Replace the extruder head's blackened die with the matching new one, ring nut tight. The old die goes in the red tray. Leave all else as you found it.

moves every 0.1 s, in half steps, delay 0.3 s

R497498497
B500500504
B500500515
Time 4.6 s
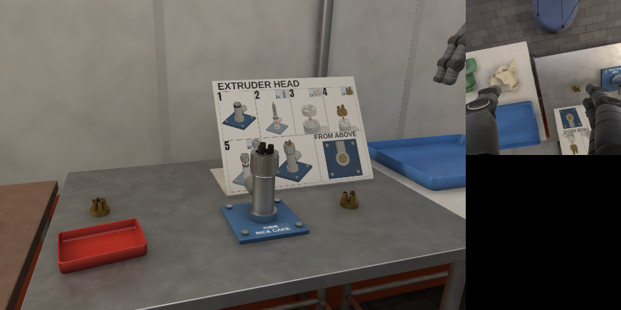C519 R622519427500600500400500495152t500408677i515590678m485590678e709416360

B500500529
B500500543
B500500554
B500500564
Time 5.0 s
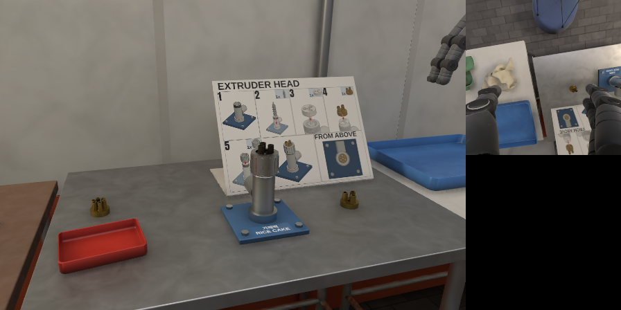C519 R616519427500600500400500492152t500408677i515590678m485590678e707417362

B500500570
B500500574
B500500573
B500500570
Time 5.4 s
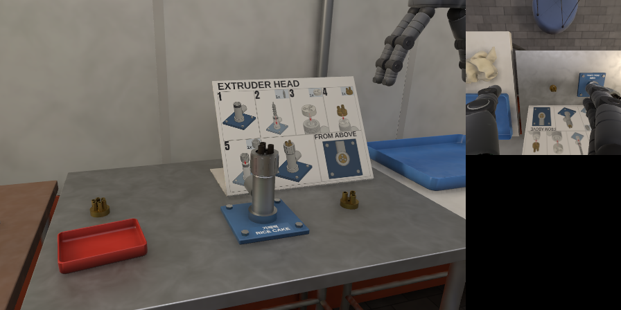C519 R587519427500600500403500475152t500408677i515590678m485590678e689417377

B500500562
B500500553
B500500540
B500500526
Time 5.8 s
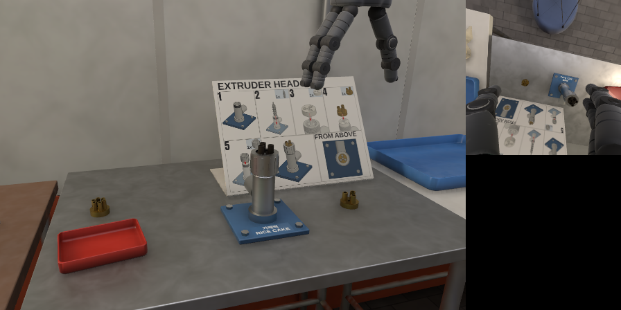C519 R551519420501600500410500456152t500408677i515590678m485590678e661416392

B500500511
hold
hold
hold
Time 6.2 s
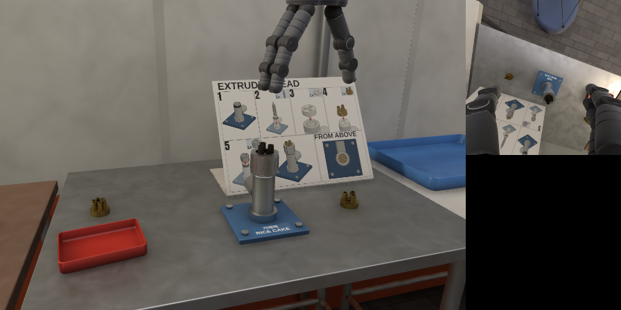C519 R534519413501600500416501446152t500408677i515590678m485590678e644416398

hold
R496502498500506500500t500508500i500492500m500492500 B500500500
R496506501500512500500t500512500i500488500m500488500
R493512504500520500500t500511500i500489500m500489500
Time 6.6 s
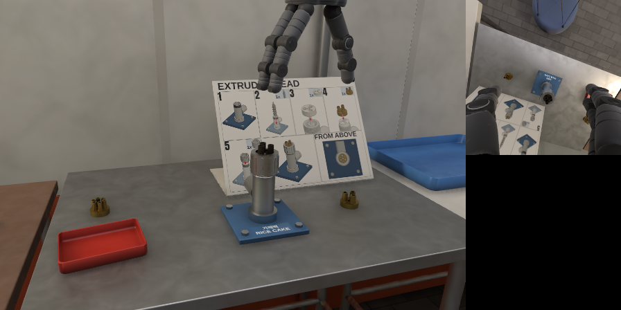C519 R534519413500600500416500446152t500408677i515590678m485590678e643417399

R487516507500528500500t500509499i500490499m500490499
R483522511500538500500t500507500i500489500m500489500
R481528512500544500500t500506500i500489500m500489500e481524523
R480532514500548500500t500506500i500488500m500488500
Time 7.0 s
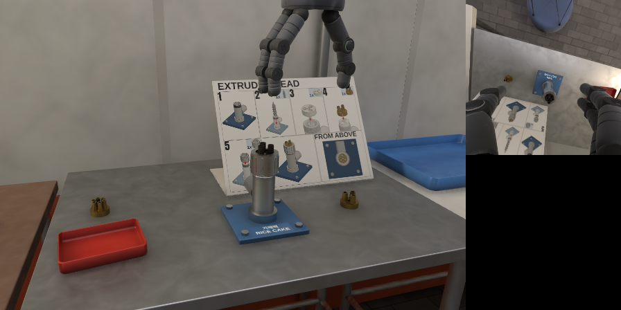C519 R533521414500600499410500456136t500420677i515578679m485578679e642418400

R480530514501550501500t500507500i500489500m500489500
R478532515501552501500t500507500i500489500m500489500
R478532515500550500500t500508500i500495500m500495500e478532523
R480532516500550500500t500508500i500495500m500495500e477530522
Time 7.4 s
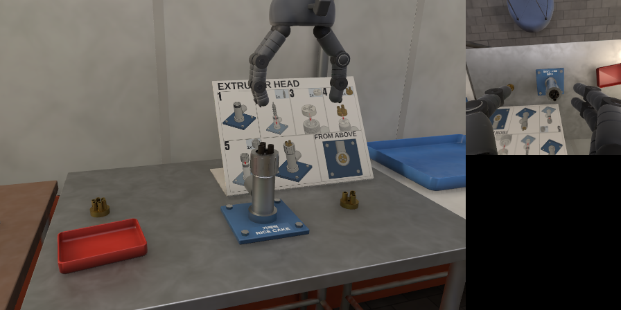C519 R529528418501600499401501489114t500428677i515565678m485565678e638423405

R480532514500550500500t500509500i500496500m500496500e478528521
R480530514501550501500t500509500e477512508
R480532514503550500500t500505500i500494500m500494500e476508503
R480528514503548500500t500499500i500499500m500499500e477518511
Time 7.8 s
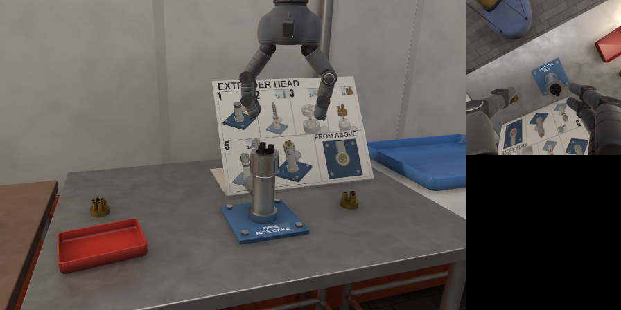C519 R524535422500600499404501527097t500437677i515557678m485557678e633429410

R481530512500546500500t500501500e481530521
R484526512500540500500t500505500i500496500m500496500e484530521
R486522511501534501500t500516499i500488499m500488499e487526518
R489514505501526501500t500502500i500499500m500499500
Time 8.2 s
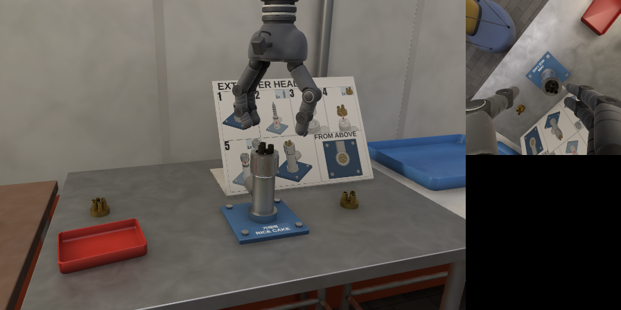C519 R520542425501600500420501560087t500442677i515552678m485552678e628432411

R491510503501520501500t500497500i500505500m500505500
R491508503i500508500m500508500
R494506503
R497502500500500500500
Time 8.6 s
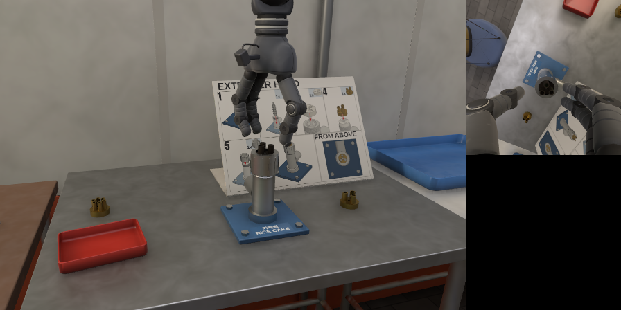C519 R517547428500600500436500577073t500451677i515547678m485547678e625437414

hold
hold
hold
hold
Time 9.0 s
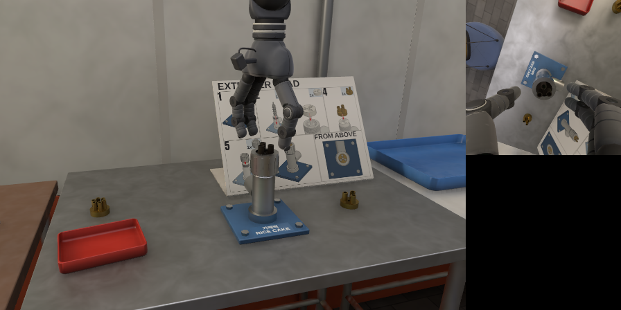C519 R516549428500600500439500579085t500446677i515553678m485553678e624438415

hold
hold
R497496494
hold
R499496496
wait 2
R500502497500502500500t500504500i500495500m500495500
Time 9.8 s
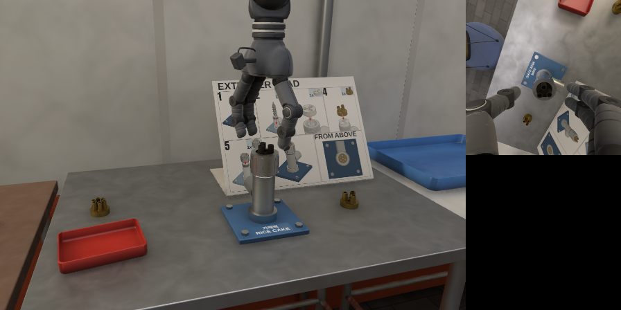C519 R516548428500600500439500579085t500446677i515553678m485553678e624438415

R501510499
R504520499500504500500t500504500i500495500m500495500
R504526499500506500500t500505500i500495500m500495500
R501530499t500505500i500495500m500495500
R500532497501502499500t500505500i500495500m500495500e493518510
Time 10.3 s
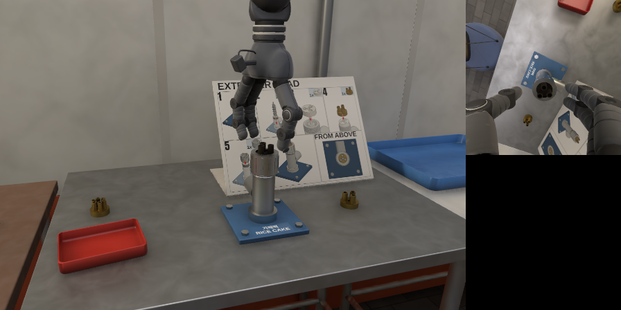C519 R516550428500600500440500580079t500449677i515550678m485550678e624439416

R500528497t500505500i500495500m500495500e493514507
R499520496t500505500i500495500m500495500e497514508
R500512497t500505500i500495500m500495500e500512508
R500506497t500505500i500495500m500495500e500508506
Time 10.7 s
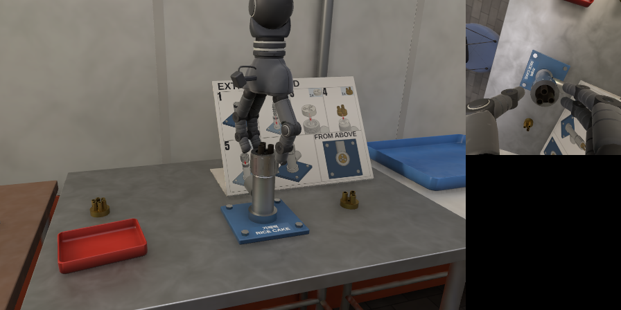C519 R517557428501600500442500581068t500454677i515545678m485545678e623443418

Rt500506500i500495500m500495500
Rt500506500i500495500m500495500
Rt500506500i500495500m500499500
Rt500506500i500501500m500501500
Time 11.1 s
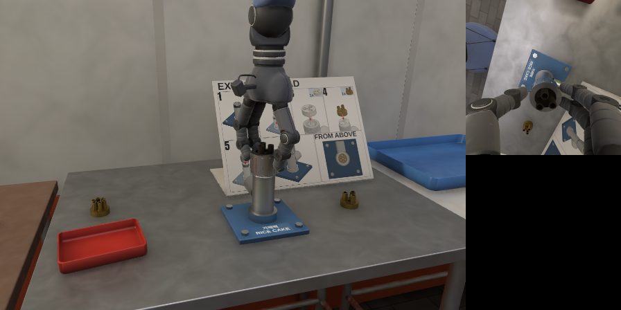C519 R517560428500600500442500581057t500460677i515539678m485539678e623444419

Rt500506500i500501500m500501500
Rt500511497i500491498m500491498
Rt500521493i500481496m500481496
R499498499t500529488i500473493m500473493
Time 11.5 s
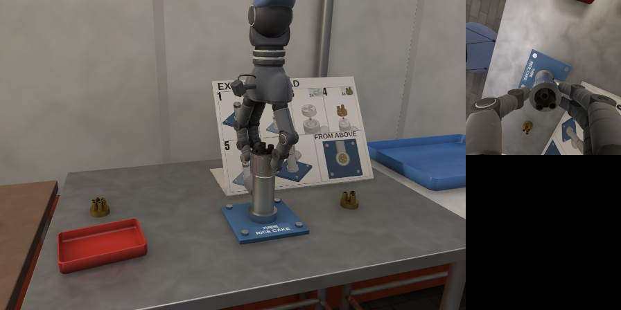C519 R517560428500600500442500581050t500465677i515537678m485539678e623444419

Ri500475493m500475493
R500496497500490500500t500530488i500475493m500474493
R500496497500474500500m500475493
R501496499500456500500
R501496499500440500500e496486490
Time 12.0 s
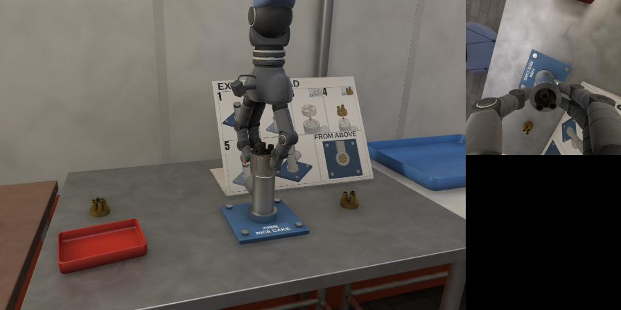C519 R517560428500600500441500581045t500468677i515535678m485536678e623444419

R500496500500420500500
R500496500500406500500e491476481
R500496500500400500500
R500496500503400500500e488472478
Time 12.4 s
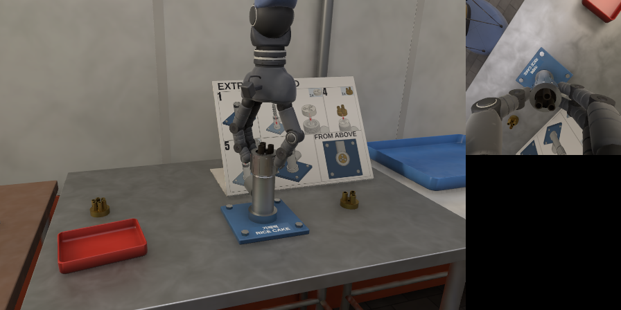C519 R517560428500600500417500555045t500468677i515535678m485536678e623442418

R497496500503402500500
R497496500501400499500e484474477
R497496500500400500500
R497496500500402500500e484472474
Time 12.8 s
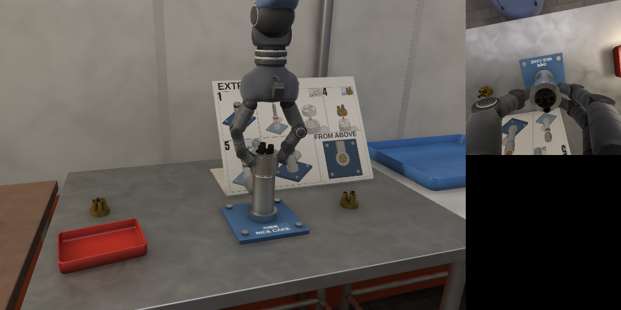C519 R518560429500600500401500485045t500467677i515535678m485536678e622436413

R496496498500400500500
R496496498503398500500
R494496497501396501500e480472470
R494496497500396500500
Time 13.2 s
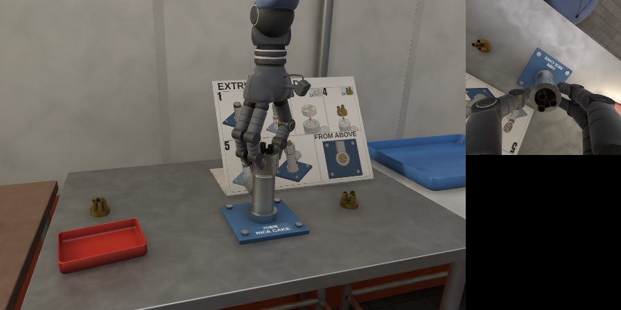C519 R518560430500600500437500422045t500467677i515534678m485536678e619430408

R494496497501396499500
R495496494503396500500e474474467
R495496494501396501500e474472464
R495494494501396501500
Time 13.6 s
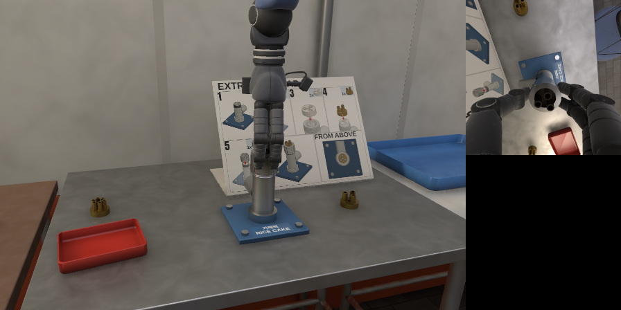C519 R517560430500600500509500400045t500467677i515535678m485536678e615423401

R496494493501398501500e481486477
R496496493500400500500e489496491
R496496493500400500500e496502501
R497496491501400501500e498504504
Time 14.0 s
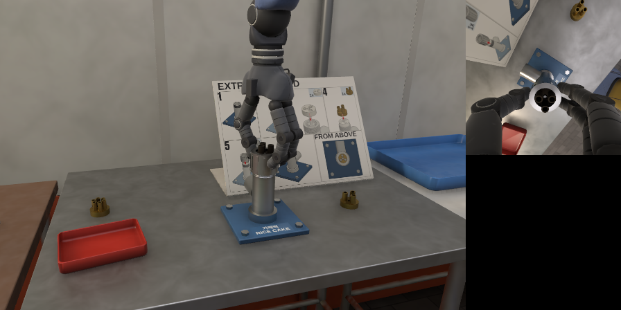C519 R516560430500600500576500435045t500467677i515534678m485536678e610417393

R497494491501402501500e500504503
R497494491500400500500e500504506
R500496492500402500500e500504506
R500496492500404500500e501504504
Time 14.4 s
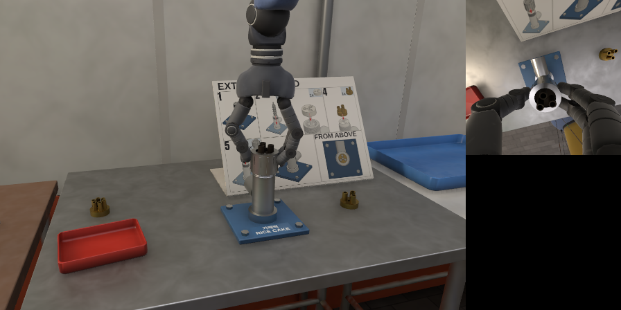C519 R516560430500600500600500504045t500467677i515534678m485536678e608416391

R500494492500406500500e503504506
R502496493500406500500e503504506
R502496493500406500500e503504506
R502494493500406500500e503504506
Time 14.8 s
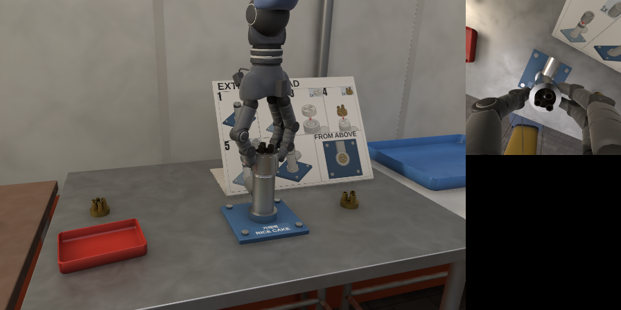C519 R516560429501600500572499569045t500467676i515535678m485536678e608415391

R503496494500408500500e501504507
R502496496500434500500
R502496496500470500500e497506506
hold
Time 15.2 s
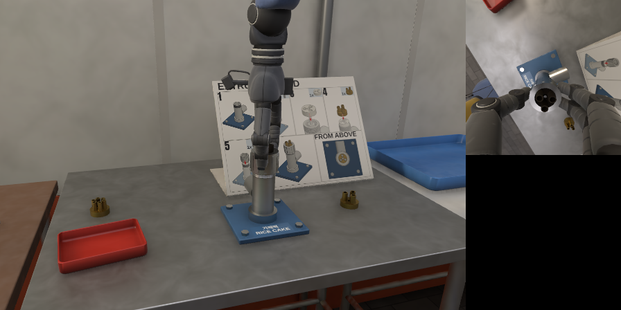C519 R516560429500600501510499599045t500467676i515535678m485536678e609415391

hold
R499494496500506500500t500528490i500478494m500478494e502512514
R499492496500510500500t500513497i500490498m500490498e508516520
R500492497500510500500t500499500i500501500m500500501e505514517
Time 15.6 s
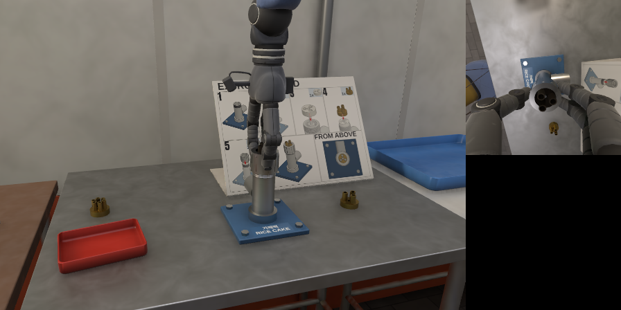C519 R517560428500600501488499599045t500467676i515535678m485536678e609415391

R500492497500512500500t500498500i500502500m500501500e501510510
R500494500500522500500t500497500i500503500m500503500
R500498500500538500500t500497499i500503499m500503499
R500502500500566500500t500491500i500507500m500507500
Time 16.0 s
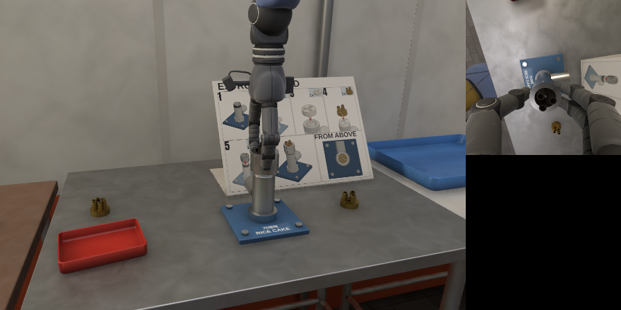C519 R517559428500600500494500600049t500466677i515536678m485537679e611417393

R499500499500590500500i500504500m500504500
R499500499500600500500t500494500i500503500m500502500
R499498499500602500500e512534536
R499498499500602500500
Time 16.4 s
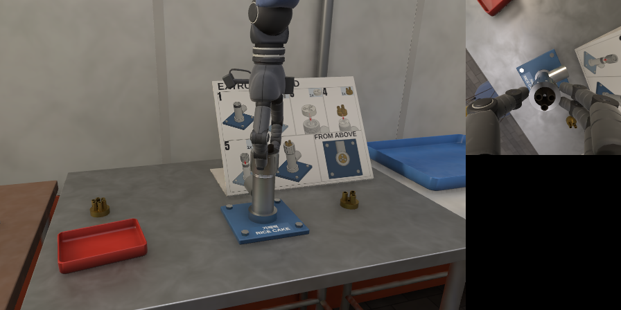C519 R517559429500600501532500595059t500460677i515541678m485542678e613419396

R497496497500604500500
R500498497500604500500e509534533
R499498499500602500500
R500498497500602500500
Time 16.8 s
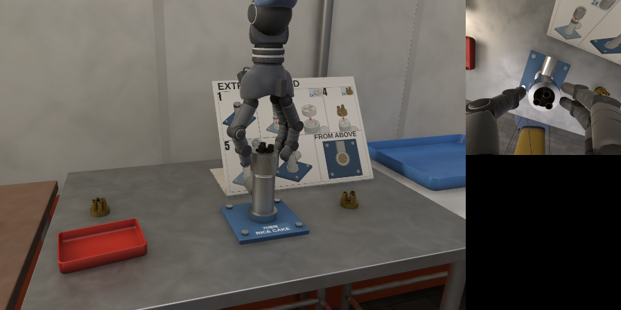C519 R516559429500600501589500546064t500456677i515543678m485543678e617426404

R500498497500602500500e508536529
R500498497500604500500
R499498499500602500500e505532523
R500498497500598500500
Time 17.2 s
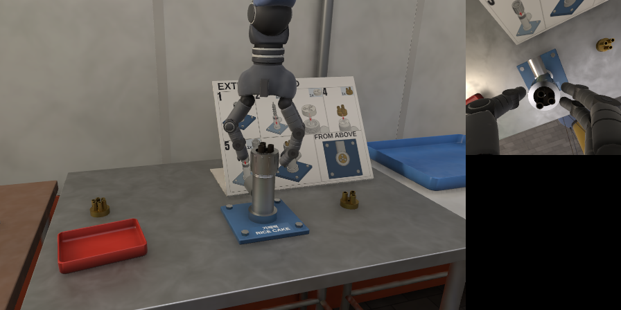C519 R517559429500600501596500472064t500456676i515543678m485543678e620433411

R500496497500598500500
R501498499499598501500e504530521
R500500497497598500500
R499496496499596499500
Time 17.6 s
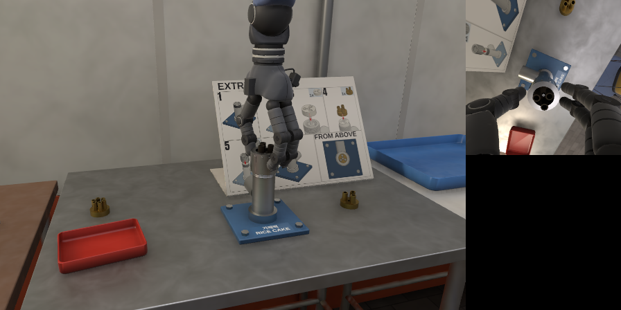C519 R517559429500600501550501413064t500456676i515543678m485543678e622439415

R500498497500596500500e501530518
R500498497500598500500
R502498496500598500500
R500498497500598500500e498528516
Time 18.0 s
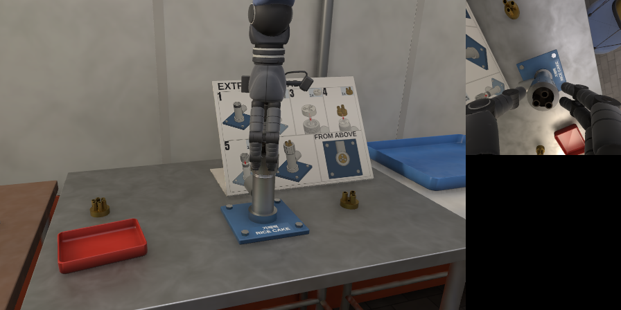C519 R517559429500600500480500402064t500456676i515543678m485543678e623445420

R499498496500598500500
R499498496500598500500e498526513
R500498497500582500500
R500496497500546500500
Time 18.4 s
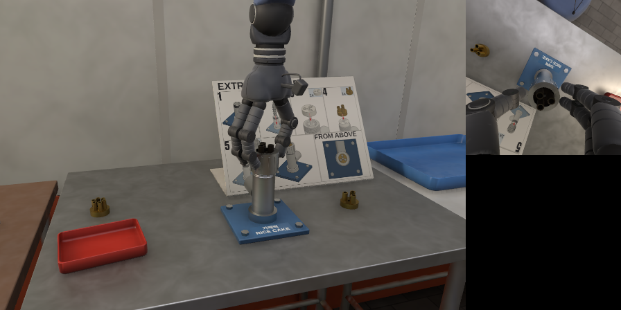C519 R517559429500600500419500442064t500456676i515543678m485543678e624451423

hold
hold
R500498497500496500500t500502500i500498500m500497500e497492497
R500498497500494500500t500505500i500495500m500495500e497484491
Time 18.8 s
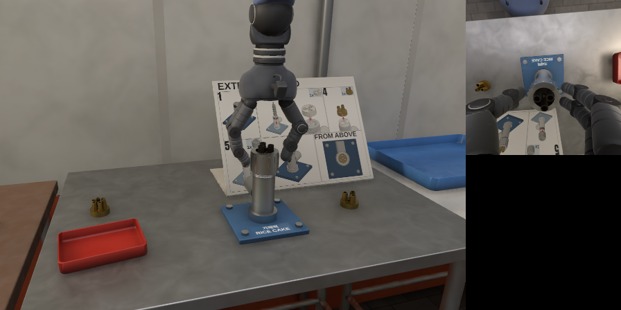C519 R517559429500600501401500486064t500456676i515543678m485543678e624455425

Rm500495500e497490494
R502498496500498500500t500505500i500495500m500495500
R501496499500496500500t500505500i500495500m500495500
R500498497500490500500t500505500i500495500m500495500
